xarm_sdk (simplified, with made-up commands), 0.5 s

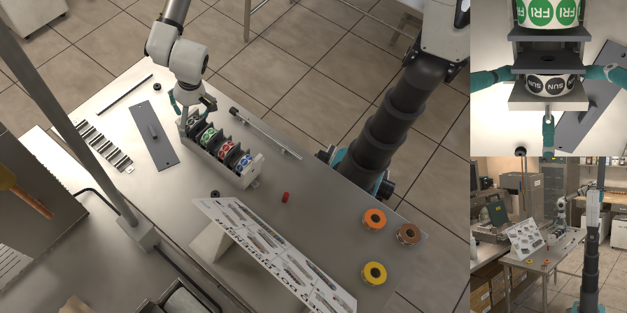R 373 -553 87, -3 -15 -99, 75 -65 8, 76, tips 0 -48 199, 41 24 199, -32 18 198. Base. Camera 855 -137 998, -43 -22 -88, -48 87 1
arm.set_servo_cartesian([372.7, -552.7, 87.4, 175.3, 7.7, 48.4])
arm.set_gripper_position(367)
arm.move_thumb(0.0, -47.8, 199.1)
arm.move_index(40.9, 24.0, 199.4)
arm.move_middle(-32.4, 18.5, 198.4)
base.move(0.0, 0.0, 0.0)

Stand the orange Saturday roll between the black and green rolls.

arm.set_servo_cartesian([372.7, -554.6, 87.0, 175.3, 7.7, 48.4])
arm.set_gripper_position(456)
arm.move_thumb(0.0, -53.9, 199.2)
arm.move_index(46.1, 27.0, 199.5)
arm.move_middle(-45.4, 26.0, 198.9)
base.move(-0.1, 0.0, 0.0)
